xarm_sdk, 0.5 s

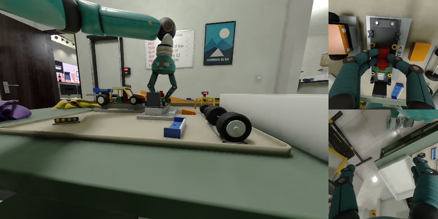R 291 -231 1178, 0 0 -100, 0 100 0, 126, tips 0 -75 146, 12 74 147, -12 74 147. L 521 306 918, 0 8 -100, 42 -90 -7, 19, tips 0 18 145, 12 -19 146, -12 -19 146. Base. Head 34 9. Camera 168 52 935, 82 56 -15, 56 -83 0
right.set_servo_cartesian([290.9, -231.4, 1177.9, 180.0, 0.1, 179.9])
right.set_gripper_position(850)
right.move_thumb(0.0, -74.9, 145.6)
right.move_index(11.5, 73.6, 146.7)
right.move_middle(-11.5, 73.6, 146.7)
left.set_servo_cartesian([521.2, 305.6, 918.4, -176.0, -1.8, 24.9])
left.set_gripper_position(131)
left.move_thumb(0.0, 17.8, 144.9)
left.move_index(11.5, -18.7, 146.4)
left.move_middle(-11.5, -19.0, 146.4)
base.move(0.0, 0.0, 0.0)
head.move(34.3, 8.7)

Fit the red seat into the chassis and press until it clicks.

right.set_servo_cartesian([291.2, -231.6, 1177.8, 180.0, 0.1, 179.9])
left.set_servo_cartesian([522.1, 308.6, 901.0, -179.8, 1.4, 24.7])
left.set_gripper_position(33)
left.move_thumb(0.0, -9.8, 130.6)
left.move_index(11.5, 4.1, 136.6)
left.move_middle(-11.5, 3.8, 136.7)
head.move(34.2, 8.7)
